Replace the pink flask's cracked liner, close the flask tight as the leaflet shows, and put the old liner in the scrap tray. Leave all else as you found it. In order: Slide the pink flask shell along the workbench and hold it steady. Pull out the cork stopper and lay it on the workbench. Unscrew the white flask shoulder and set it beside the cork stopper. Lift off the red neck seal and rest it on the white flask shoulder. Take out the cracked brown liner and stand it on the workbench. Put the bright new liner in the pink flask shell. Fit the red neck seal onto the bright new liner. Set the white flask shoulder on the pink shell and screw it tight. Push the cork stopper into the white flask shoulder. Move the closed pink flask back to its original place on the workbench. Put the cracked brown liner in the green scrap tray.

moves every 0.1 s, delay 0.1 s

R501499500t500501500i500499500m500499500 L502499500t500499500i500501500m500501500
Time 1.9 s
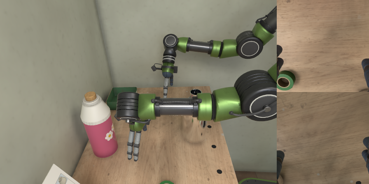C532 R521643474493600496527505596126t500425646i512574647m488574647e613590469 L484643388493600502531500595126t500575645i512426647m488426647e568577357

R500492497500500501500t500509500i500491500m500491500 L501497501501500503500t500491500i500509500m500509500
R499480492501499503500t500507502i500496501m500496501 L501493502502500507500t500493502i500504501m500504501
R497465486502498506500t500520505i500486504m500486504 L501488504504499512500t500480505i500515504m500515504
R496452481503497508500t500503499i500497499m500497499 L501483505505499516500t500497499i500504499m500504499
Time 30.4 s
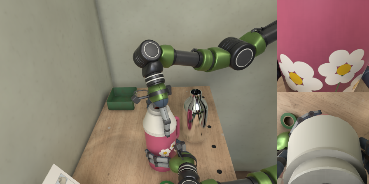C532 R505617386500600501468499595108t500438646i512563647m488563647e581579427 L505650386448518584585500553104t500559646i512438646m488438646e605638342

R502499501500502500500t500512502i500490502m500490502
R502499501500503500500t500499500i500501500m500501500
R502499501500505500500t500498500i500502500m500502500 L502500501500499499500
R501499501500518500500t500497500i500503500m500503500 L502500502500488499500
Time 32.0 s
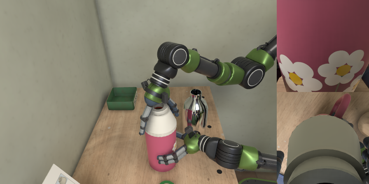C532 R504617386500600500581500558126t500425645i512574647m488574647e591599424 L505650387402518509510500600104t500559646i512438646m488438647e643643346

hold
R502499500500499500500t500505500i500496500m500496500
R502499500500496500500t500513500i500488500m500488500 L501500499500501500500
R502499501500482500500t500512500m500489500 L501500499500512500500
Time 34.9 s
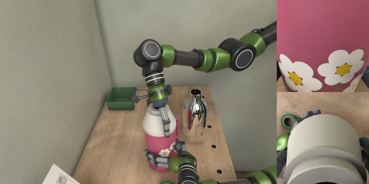C532 R505616386500600501476499597115t500435645i512567647m488567647e581581427 L505650386445518582583500556104t500559645i512438646m488438646e607639343

R502500502500544500500t500489500i500506500 L504500503500465499500
R502499502500550501500t500492500i500504500 L504500503500461500500
R501500501500552501500t500497500 L504500503500460500500
R501500500500552501500 L503500502500460500500
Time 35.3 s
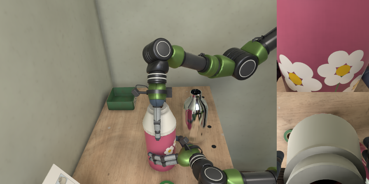C532 R505616386500600501532499595126t500424645i512574647m488574647e587593427 L505650387416518552553500585104t500559645i512438646m488438646e629643346

R500500500500552501500 L502500502500460500500
R500500500499549501500 L502500502500462500500
R500499500499534501500 L503500501500473500500
R501499500
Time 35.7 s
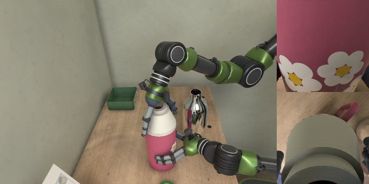C532 R505616386500600500579500562126t500424645i512574647m488574647e591599425 L505650387403519513513500599104t500559645i512438646m488438646e642643346

R501499501500505500500
L501500500500498501500
R502499501
hold
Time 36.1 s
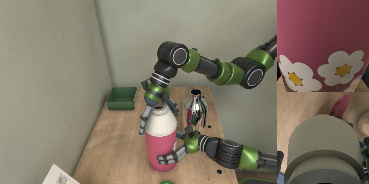C532 R504616386500600500581500558126t500424645i512574647m488574647e591599424 L505650387402518509509500600104t500559645i512438646m488438646e643643345

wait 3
R501500501
hold
R501500500
hold
hold
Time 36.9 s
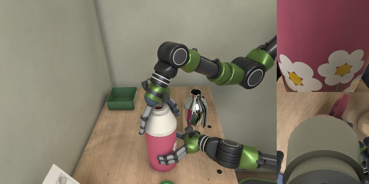C532 R504617386500600500581500558126t500424645i512574647m488574647e591599424 L505650386402518508509500600104t500559646i512438646m488438646e643643345

hold
R501499501500499500500t500505501i500496500m500496500
R501499501500496500500t500513501i500488500m500488500 L501500500500502500500
R502499501500482500500t500512500 L501500499500513499500
R502499501500466500500t500510499i500490499m500490499 L500500498500525499500
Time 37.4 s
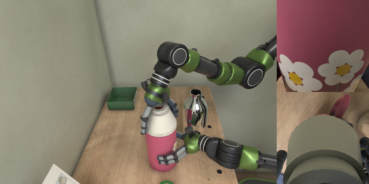C532 R505617386500600500577500564113t500434646i512565647m488565647e591599425 L505650386402518512512500599104t500559646i512438646m488438646e642643346

R501499501500454500500t500501500i500501500m500501500 L500500497500535500500
R501498500500449500500t500516504i500489503m500489503 L500500497500538500500
R501498500500448500500t500534503i500475503m500475503 L500500497500540500500
R502498501500448500500t500546499i500463502m500463502 L499500497500540500500
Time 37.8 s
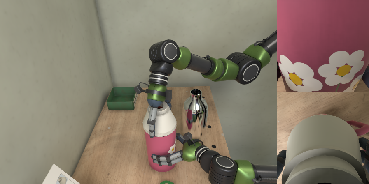C532 R505617386500600501529499596110t500437646i512564647m488564647e587593427 L505650386416518551552500586104t500558646i512438646m488437646e630643347

R502499501500448500500 L499500497500540500500
R501499501500451499500t500545497i500461500m500461500 L499500497500538500500
R502499501500466499500 L500499498500528500500
R502499501500483500500 L501499499
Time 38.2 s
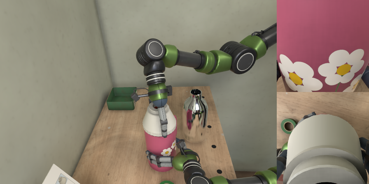C532 R505616386500600500472500596108t500438646i512564647m488564647e581580427 L505650386444518581582500557104t500558646i512438646m488437646e608639343

R503499501500495500500
hold
hold
Rt500534500i500471502m500471502
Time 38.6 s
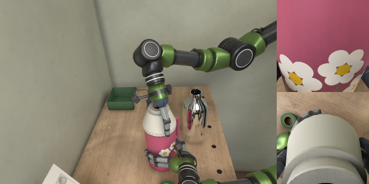C532 R505616386500600501468499595108t500438646i512564647m488563647e581579427 L505650386448518583585500553104t500558646i512438646m488437646e605638342

R501499501500502500500t500512502i500490502m500490502
Rt500499500i500501500m500501500
R501499500499505500500t500498500i500502500m500502500 L502500500500499500500
R501499501499518500500t500497500i500503500m500503500 L502500501500488500500
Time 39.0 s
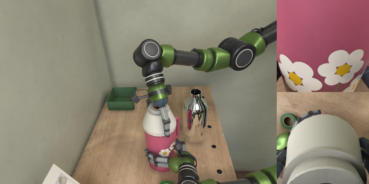C532 R505616386500600501470499596113t500435646i512566647m488566647e581580427 L505650386448518584585500553104t500558646i512438646m488438646e605638342

R501499501500533501500t500497500i500504500m500504500 L503500503500475499500
R502499501500544501500t500490500i500507500m500507500 L504500504500465499500
R503499501500549501500 L505500503500461500500
R502499501499551500500t500494500 L504500503500460500500
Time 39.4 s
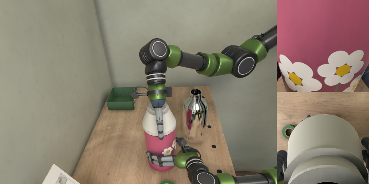C532 R505616386500600501516499599126t500426646i512573647m488573647e585590428 L505650387424518562563500578104t500559645i512438646m488438646e623642346

R501500501499552500500 L503500502500459500500
R500500500500552501500 L502500502500459500500
R500500500500549501500 L503500502500462500500
R500499500500535501500 L503500501500473501500
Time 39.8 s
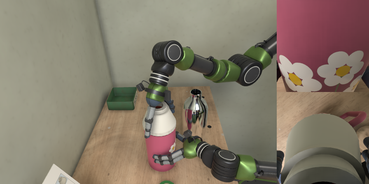C532 R505616386500600501571500570126t500425646i512574647m488574647e590598425 L505650387404519520521500598104t500559645i512438646m488438646e641643346

hold
hold
L501499499500498500500
R502499501
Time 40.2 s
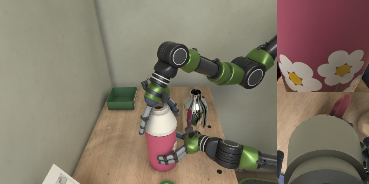C532 R504616386500600500581500558126t500425646i512574647m488574647e591599424 L505650387402518509510500600104t500559645i512438646m488438646e643643346

hold
Rt500504500i500496500m500496500
R502499500500499500500t500512500i500488500m500488500
R502499500500496500500i500488500m500489500 L501500500500501500500
R502499500500482500500t500510499i500489499m500489499 L501500499500512500500
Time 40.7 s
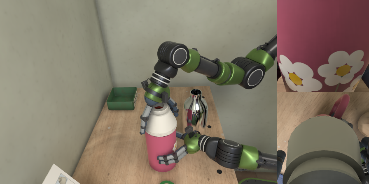C532 R504616386500600500581500559116t500433646i512566647m488566647e591599424 L505650386402518509509500600104t500559645i512438646m488438646e643643345

R501499501500466500500t500506500i500501500m500501500 L500500498500525500500
R501498501500454500500t500516503i500489502m500489502 L500500498500535500500
R501498501500450500500t500534503i500475503m500475503 L500500497500539500500
R501498500500448499500t500546499i500462501m500462501 L499500497500540500500t500454496i500538499m500537499
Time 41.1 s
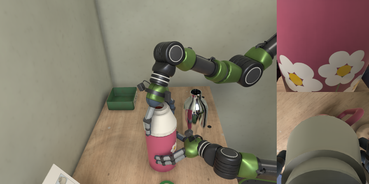C532 R505616386499600501551500586110t500437646i512564647m488564647e588595427 L506650386408518536536500593104t500559646i512438646m488438646e634643347

R502498500500448499500 L498500496500540500500
R502498500500448499500t500547497i500461500m500461500 L498500496500540500500
R502498501500451500500 L498500497500538500500
R502498501500466500500 L499499498500527500500
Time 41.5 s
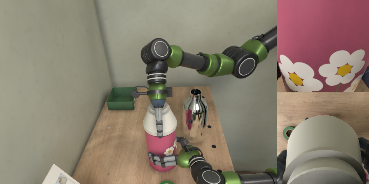C532 R505616386500600501490499600108t500438646i512563647m488563647e582583427 L506650386434518573574500567104t500559646i512438646m488438646e612640344

R502498501500482500500
hold
hold
hold
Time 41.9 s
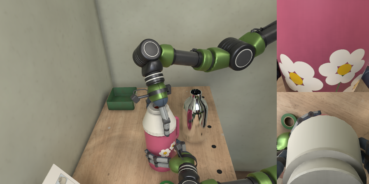C532 R505616386500600500468500595108t500438646i512563647m488563647e581579427 L505650386447517583585500553104t500559646i512438646m488438646e606638342

R502499501500501500500t500535500i500470502m500470502
R502499501500502500500t500512502i500490502m500490502
R502499501500502500500t500499500i500501500m500501500
R502499501500505500500t500498500i500502500m500502500 L501499501500499500500
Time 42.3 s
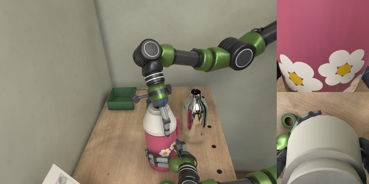C532 R505616386500600500469500595110t500437646i512564647m488564647e581579427 L505650386448518584585500553104t500559646i512438646m488438646e605638342

R502499501500518500500t500497500i500503500m500503500 L502500502500488500500
R502499501500533500500t500497500i500504500m500504500 L503500503500475499500
R502499501500545500500t500490500i500508500m500508500 L504500503500465499500
R502498501500550501500 L505500503500461500500
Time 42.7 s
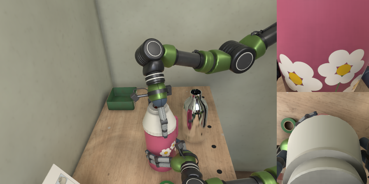C532 R505616386500600501494499600119t500433645i512568647m488569647e584587428 L505650386435518574575500566104t500559646i512438646m488438646e617641345

R501499501499551501500 L504500503500460500500
R501500500499552501500 L503500503500460500500
R500500500499552501500 L502500503500460500500
R500500500500549501500 L503500502500462500500
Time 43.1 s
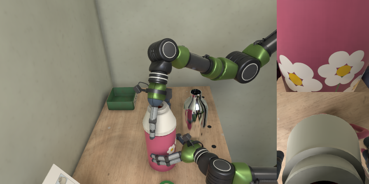C532 R505616386500600500553500585126t500424645i512574646m488574646e589597426 L505650387409519536537500593104t500559646i512438646m488438646e638643347

R500499501500534501500 L504500501500473500500
R501499500500517500500 L503499500
L502499500500495501500
hold
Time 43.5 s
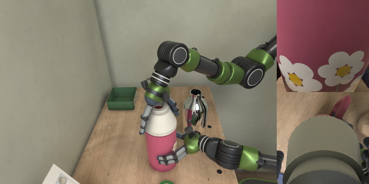C532 R504616386500600500581500559126t500424645i512574647m488574647e591599424 L505650386402519509510500600104t500559646i512438646m488438646e643643346

hold
hold
R502499501
Rt500509500i500491500m500491500
R502499501500499500500t500512500i500488500m500488500
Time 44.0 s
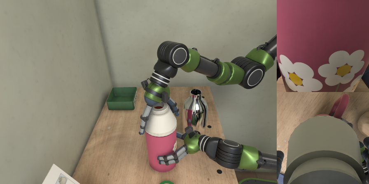C532 R504616386500600500581500559126t500425645i512574647m488574647e591599424 L505650386402518508509500600104t500559646i512438646m488438646e643643345

R502499501500489500500t500512500i500489500m500489500 L501500500500506500500
R502499501500473500500t500511500i500489500m500489500 L501500499500519499500
R501499501500459500500t500506501i500495501m500495501 L500500498500531500500
R501498500500451500500t500525503i500483503m500483503 L500500497500538500500
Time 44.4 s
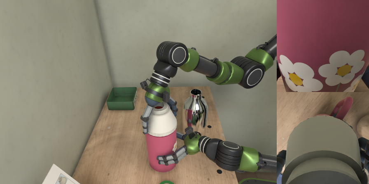C532 R505616386500600501569500573111t500435645i512562646m488563646e590597426 L505650386404519520520500598104t500558646i512437646m488437646e640643346

R501498500500448500500t500543500i500470502m500470502 L499500497500539500500
R501498500500447500500t500547498i500464501m500464501 L499500497500540500500
R502498500500447500500t500548496i500461500m500462500 L498500497500540500500
R502498501500447499500m500461500 L498500497500540500500
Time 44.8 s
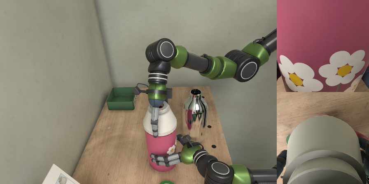C532 R505616386499600501513499599108t500438645i512563647m488563647e584588427 L506650386423518561562500579104t500559646i512438646m488438646e621642345

R502497501500457499500 L498499497500533500500
R502496501500474499500 L499499498500520499500
R502495501
hold
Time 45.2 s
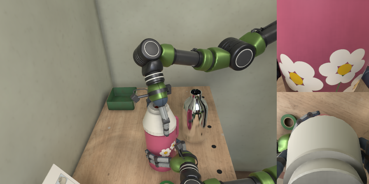C532 R504616386500600501467499594108t500438645i512563647m488563647e580578427 L505650386447517583584500554104t500559646i512438646m488438646e606638342

hold
hold
L501500501500501500500
R502496501
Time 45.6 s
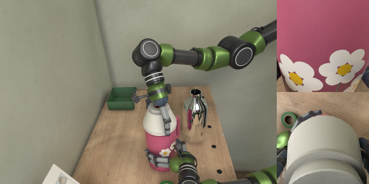C532 R505616386500600501466500594108t500438645i512563647m488563647e580578427 L505650386448518584585500553104t500559646i512438646m488438646e605638342

hold
hold
R502497501500501501500t500524502i500480502m500480502 L502500501500500499500
R501498501t500499500i500500501m500500501
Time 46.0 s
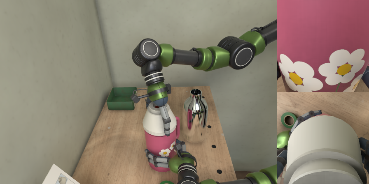C532 R505616386500600501466499594108t500438645i512563647m488563647e580578427 L505650386449518584585500552104t500559646i512438646m488438646e605638342

R501498501500502500500t500499500i500502500m500502500
R502498501500506500500t500498500i500503500m500503500
R501499501500523500500t500497500i500503500m500503500
R501501502500542500500t500492500i500507500m500507500
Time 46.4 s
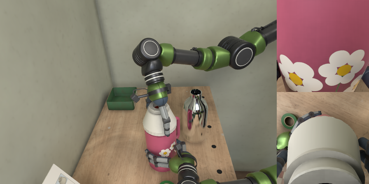C532 R505615386500600501471499596114t500434645i512566647m488566647e581580427 L506650386449518584585500552104t500559646i512438646m488438646e605638342

R501501501500557500500t500490500i500507500m500507500
R502500501499559501500i500505500
R502499500499543501500t500497501 L501499500
hold
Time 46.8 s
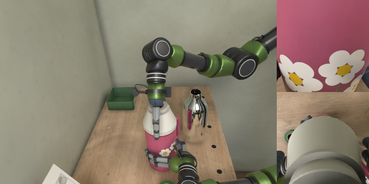C532 R504616386500600501534499594126t500424645i512574647m488574647e587594427 L506650386449518584585500552104t500559646i512438646m488438646e605638342

hold
Rt500501500
hold
Rt500504500i500496500m500496500
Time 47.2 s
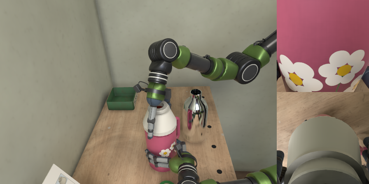C532 R504616386500600500544500590126t500425646i512574647m488574647e588594427 L505650386449518584585500552104t500559646i512438646m488438646e605638342

R502499501500499500500t500512500i500488500m500488500
R502499501500495500500m500489500
R501499501500477500500t500510499i500490499m500490499
R501499500500457500500t500501500i500501500m500501500
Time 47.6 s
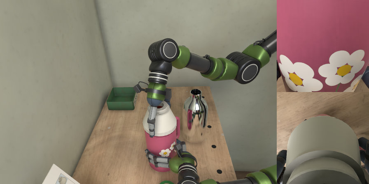C532 R504616386500600501537499593112t500435645i512564646m488564646e587593427 L505650386449518584585500552104t500559646i512438646m488438646e605638342

R501498500500442500500t500515503i500488503m500488503
R502498500500440500500t500533503i500474504m500474504
R502496501499457500500t500546499i500463502m500462502
R502495501499478500500i500464501
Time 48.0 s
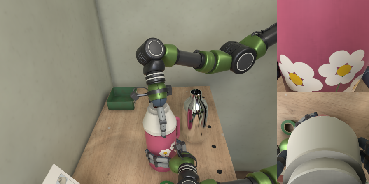C532 R504616386499600501472499596109t500437646i512563647m488563647e581579427 L505650386449518584585500552104t500559646i512438646m488438646e605638342

Rt500547497i500463500m500462500
hold
Rt500546497
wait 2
R502492501500501500500
